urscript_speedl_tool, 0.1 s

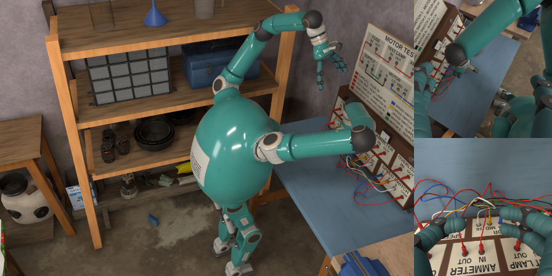R 641 1109 1232, 16 98 12, -30 -6 95, 40, tips 0 -29 129, 12 28 131, -12 28 131. L 484 738 1198, 42 85 -32, -74 11 -67, 126, tips 0 75 145, 12 -74 147, -12 -74 147. Base. Camera 1350, 0 66 75, 100 0 0

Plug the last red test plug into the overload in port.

halt
